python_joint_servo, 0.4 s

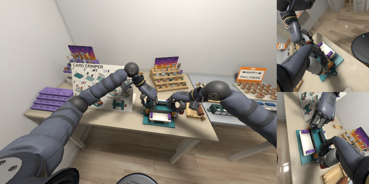R joints 66 45 -60 116 72 -72 12, 491 -96 110, 0 -1 -100, 60 80 -1, 28, tips 15 25 124, 24 67 125, 7 69 125, -9 40 58, -22 39 52. L joints 63 30 -52 99 93 -88 -39, 478 52 110, 0 1 -100, 17 99 1, 28, tips 17 -25 124, 24 -69 126, 6 -67 124, -9 -40 59, -21 -39 54. Torso joints 654. Base. Camera 131 21 523, 72 18 -67, 25 -97 0
right.servo_j([1.148, 0.790, -1.047, 2.030, 1.258, -1.260, 0.209])
right.gripper.move(0.028)
right.move_thumb(0.015, 0.025, 0.124)
right.move_index(0.024, 0.067, 0.125)
right.move_middle(0.007, 0.069, 0.125)
right.move_ring(-0.009, 0.040, 0.058)
right.move_little(-0.022, 0.039, 0.052)
left.servo_j([1.091, 0.519, -0.902, 1.724, 1.615, -1.530, -0.675])
left.gripper.move(0.028)
left.move_thumb(0.017, -0.025, 0.124)
left.move_index(0.024, -0.069, 0.126)
left.move_middle(0.006, -0.067, 0.124)
left.move_ring(-0.009, -0.040, 0.059)
left.move_little(-0.021, -0.039, 0.054)
torso.move(0.654)
base.move(0.000, 0.000, 0.000)

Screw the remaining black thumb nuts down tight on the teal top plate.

right.servo_j([1.161, 0.734, -1.022, 1.811, 1.637, -1.318, -0.494])
right.gripper.move(0.030)
right.move_thumb(0.015, 0.025, 0.123)
right.move_index(0.024, 0.069, 0.125)
right.move_middle(0.007, 0.070, 0.125)
right.move_ring(-0.010, 0.041, 0.061)
right.move_little(-0.021, 0.039, 0.056)
left.servo_j([1.046, 0.603, -0.904, 1.928, 1.347, -1.385, -0.135])
left.gripper.move(0.030)
left.move_thumb(0.017, -0.024, 0.124)
left.move_index(0.023, -0.069, 0.125)
left.move_middle(0.006, -0.069, 0.125)
left.move_ring(-0.010, -0.040, 0.062)
left.move_little(-0.021, -0.039, 0.057)
